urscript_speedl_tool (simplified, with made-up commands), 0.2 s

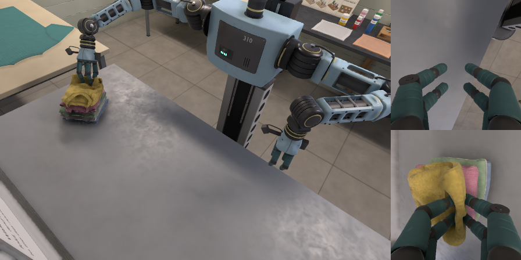R -410 668 852, -5 83 -56, 8 56 82, 2, tips 17 -3 129, 19 15 130, -19 14 131, -19 -4 131. L 331 637 462, 0 100 0, 42 1 91, 27, tips 19 22 131, 19 -21 131, -19 -21 131, -19 21 131. Base. Camera 787, 6 74 67, 100 -9 0

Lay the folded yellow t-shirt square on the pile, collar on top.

right: speedl(in_tool([0.000, 0.000, 0.000, -0.03, 0.00, 0.00]), a=5)
right: rq_move(255)
right: set_thumb([0.002, -0.060, 0.057])
right: set_index([0.000, 0.043, 0.078])
right: set_middle([0.000, 0.048, 0.083])
right: set_ring([0.000, -0.049, 0.092])
left: speedl(in_tool([0.000, 0.000, 0.000, 0.00, 0.00, 0.00]), a=5)
left: rq_move(194)
left: set_thumb([0.000, 0.000, 0.000])
left: set_index([0.000, 0.000, 0.000])
left: set_middle([0.000, 0.000, 0.000])
left: set_ring([0.000, 0.000, 0.000])
set_base([0.000, 0.000, 0.00])
